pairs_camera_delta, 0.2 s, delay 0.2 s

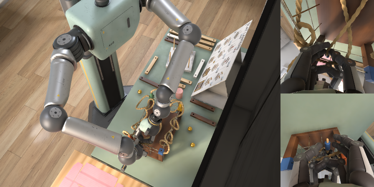R -17 261 1436, 14 5 99, -91 -39 15, 26, tips 0 -23 145, 23 24 147, 0 20 146, -23 -21 97. L 3 225 1449, -38 67 64, 85 53 -5, 4, tips 0 12 146, 23 -1 142, 0 -9 146, -23 22 97. Base. Camera 1442, -6 -52 -85

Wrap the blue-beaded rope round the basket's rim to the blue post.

R: position x=+0 y=-2 z=+3 rotation rx=+0.3 ry=+0.4 rz=+1.4 grip=+1 thumb thumb_x=+0 thumb_y=+0 thumb_z=+0 index index_x=+0 index_y=+0 index_z=-1 middle middle_x=+0 middle_y=+2 middle_z=+0 ring ring_x=+0 ring_y=+0 ring_z=+1 | L: position x=+0 y=+0 z=+0 grip=-4 thumb thumb_x=+0 thumb_y=-2 thumb_z=-1 index index_x=+0 index_y=+0 index_z=+0 middle middle_x=+0 middle_y=+5 middle_z=-3 ring ring_x=+0 ring_y=+0 ring_z=+1
